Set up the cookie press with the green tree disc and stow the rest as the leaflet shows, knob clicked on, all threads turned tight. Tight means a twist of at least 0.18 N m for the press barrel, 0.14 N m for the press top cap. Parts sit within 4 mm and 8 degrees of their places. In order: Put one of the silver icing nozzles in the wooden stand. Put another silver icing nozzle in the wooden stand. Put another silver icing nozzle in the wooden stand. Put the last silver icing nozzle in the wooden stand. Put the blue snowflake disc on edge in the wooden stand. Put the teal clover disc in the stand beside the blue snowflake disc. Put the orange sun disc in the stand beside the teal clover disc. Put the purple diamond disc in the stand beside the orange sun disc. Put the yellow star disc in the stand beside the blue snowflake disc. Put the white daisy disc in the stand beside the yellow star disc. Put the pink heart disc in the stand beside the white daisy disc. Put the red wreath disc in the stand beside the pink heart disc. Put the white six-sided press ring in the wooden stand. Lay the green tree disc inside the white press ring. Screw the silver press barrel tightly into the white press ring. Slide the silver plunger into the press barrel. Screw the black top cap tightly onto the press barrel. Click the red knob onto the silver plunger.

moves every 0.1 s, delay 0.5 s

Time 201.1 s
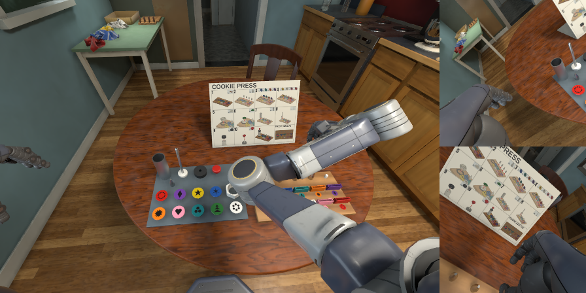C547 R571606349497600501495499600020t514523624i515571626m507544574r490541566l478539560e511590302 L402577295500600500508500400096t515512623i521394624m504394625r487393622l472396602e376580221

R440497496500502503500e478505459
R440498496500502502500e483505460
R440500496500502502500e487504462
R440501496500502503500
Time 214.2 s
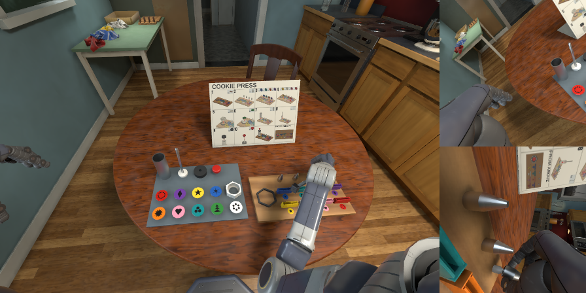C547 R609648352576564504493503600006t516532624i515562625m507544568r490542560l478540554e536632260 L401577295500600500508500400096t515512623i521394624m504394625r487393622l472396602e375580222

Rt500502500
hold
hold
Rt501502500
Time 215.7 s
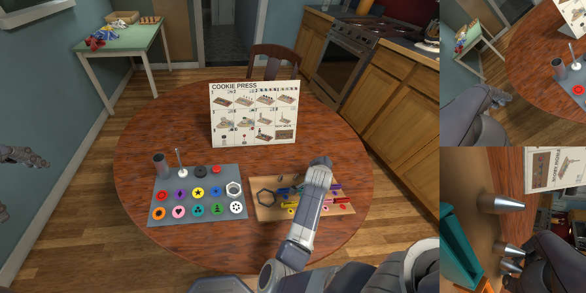C547 R609651352576565503494503600001t515536624i516559625m507544566r490542559l479540554e536632260 L401577295500600500508500400096t515512623i521394624m504394625r487393622l472396602e376580222

Rt500498500i500502500m500500499
Rt500497500i500503500
Rt500496500i500504500
Rt500490500i499508500m500500502r500499503l500500502
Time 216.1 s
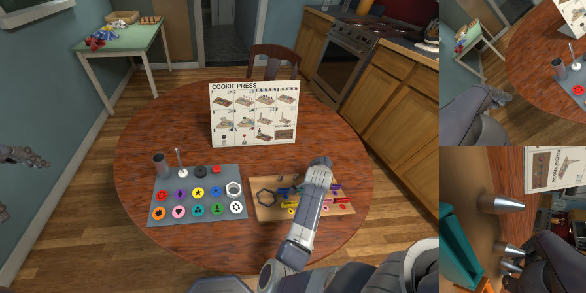C547 R609651352576565503494503600001t515536624i516560625m507544567r490542559l479540554e536632260 L401577295500600500508500400096t515512623i521394624m504394625r487393622l472396602e376580222

Rt500491500i499508500r500498503
Rt500493500m500498504r500498504
Rm500498504r500499503l500500502
R500499499m499500506
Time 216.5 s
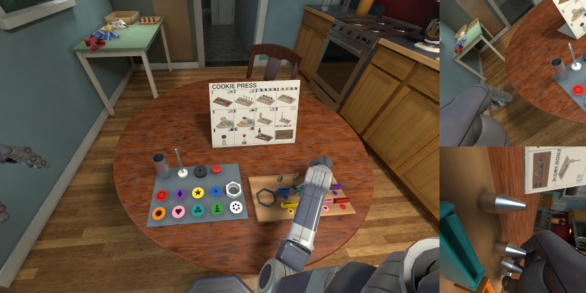C547 R609651351576565503494503600005t515533624i516562625m507544566r490542559l479540554e536632260 L401577295500600500508500400096t515512623i521394624m504394625r487393622l472396602e375580221

R500497499m500500502r500500502l500500502
R500493499m500501502
R501487499r500500502
R501481499l501499502
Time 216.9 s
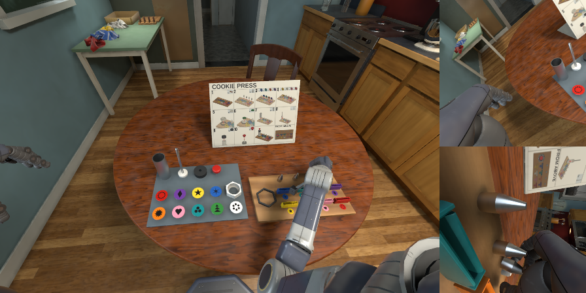C547 R609651352576565503494503600018t515524624i515570625m507543569r490540563l478540556e536632260 L401577295500600500508500400096t515512623i521394624m504394625r487393622l472396602e375580221

R500478500500500506500m500501501
R500476500500500513500l500499501
R499479500499501522500
R498485500498501531500e497474559
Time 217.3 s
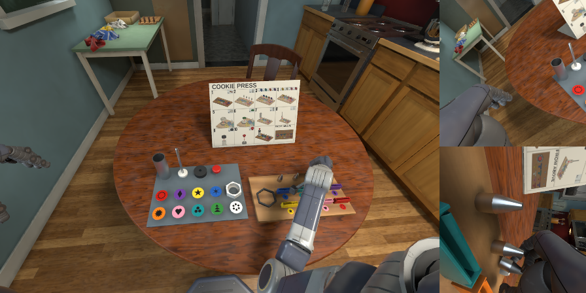C547 R609649351576565503494503600019t515523624i515571625m507543573r490540565l478540558e536632261 L401577295500600500508500400096t515512623i521394624m504394625r487393622l472396602e375580221

R498491500499500537500e506467563
R498496501499500539500e518465558
R499500500499500534500e524470544
R500503499499500527500
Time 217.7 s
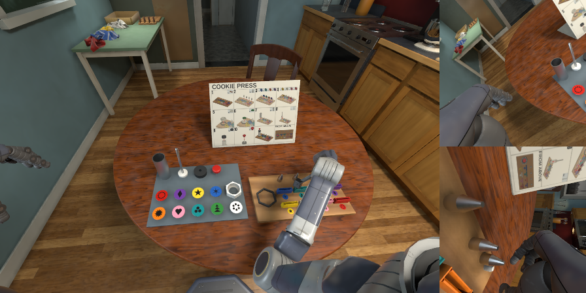C547 R609640352567574502493503600020t515523624i515571625m507544574r490540566l479539560e533628273 L401577295500600500508500400096t515512623i521394624m504394625r487393622l472396602e375580222

R500503499499500515500
R500501499500500505500
R500500499
hold
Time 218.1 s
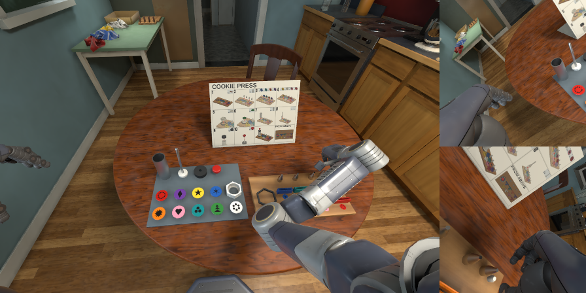C547 R606638352519598501493501600020t515523624i515571625m507544574r490540566l478539560e540614297 L401577295500600500508500400096t515512623i521394624m504394625r487393622l472396602e375580221

R501503499
R501517499
R501530499
R501527500
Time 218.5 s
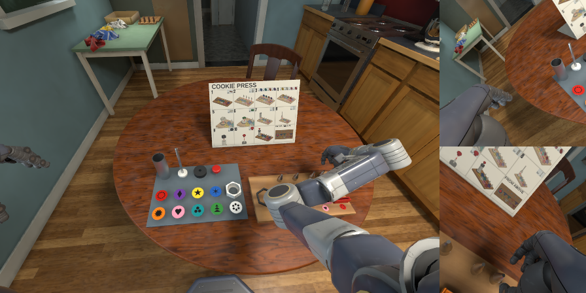C547 R604639352500600500492500600020t515523624i515571625m507544574r490540566l478539560e543611300 L401577295500600500508500400096t515512623i521394624m504394625r487393622l472396602e375580221

R500517499
R500510499
R501505499
R501502499
